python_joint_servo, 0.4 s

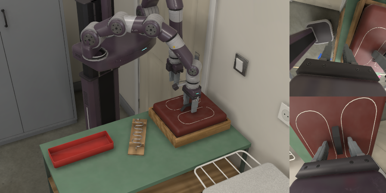R joints -26 61 12 68 0 40 -44, 509 33 105, -1 -1 -100, -94 33 1, 62. L joints -15 22 36 116 -4 6 -91, 331 118 134, 1 0 -100, 94 -33 1, 36. Torso joints 848. Base. Camera 1394 -1227 1257, -56 59 -58, 72 69 1
right.servo_j([-0.461, 1.056, 0.206, 1.181, -0.002, 0.706, -0.771])
right.gripper.move(0.062)
left.servo_j([-0.266, 0.384, 0.627, 2.019, -0.063, 0.104, -1.584])
left.gripper.move(0.036)
torso.move(0.848)
base.move(0.000, 0.000, 0.000)

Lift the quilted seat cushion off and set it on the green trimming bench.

right.servo_j([-0.460, 1.056, 0.205, 1.180, -0.002, 0.708, -0.772])
right.gripper.move(0.025)
left.servo_j([-0.265, 0.385, 0.626, 2.019, -0.063, 0.104, -1.585])
